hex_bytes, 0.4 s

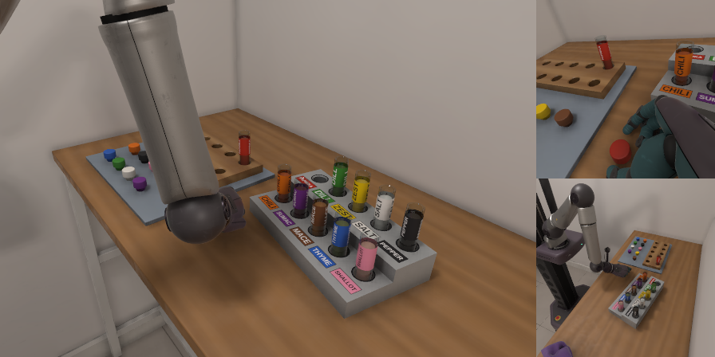R -115 410 600, -50 70 51, 71 0 70, 28, tips 15 17 125, 15 76 125, 6 44 74, -10 40 66, -22 39 59. Base. Camera 435, 1 48 88, 100 -2 0

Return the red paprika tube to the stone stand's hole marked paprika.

B278EE5987D361685FB4D800800800800800800800800800800800800800800800800800800
